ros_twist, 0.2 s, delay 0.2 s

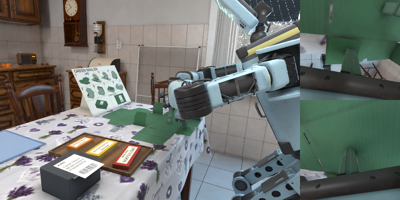R 505 21 16, 3 31 -95, -6 -95 -31, 0. L 404 100 27, -2 -39 -92, -6 -92 39, 0. Base. Camera 201 1069 394, 37 -90 -24, -92 -38 3

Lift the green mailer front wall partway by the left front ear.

right_twist: {linear: {x: 0.000, y: 0.000, z: 0.000}, angular: {x: 0.00, y: 0.00, z: 0.00}}
right_gripper: {position: 0.000}
left_twist: {linear: {x: -0.126, y: 0.053, z: 0.031}, angular: {x: 0.57, y: -0.06, z: 0.00}}
left_gripper: {position: 0.000}
cmd_vel: {linear: {x: 0.000, y: 0.000}, angular: {z: 0.00}}
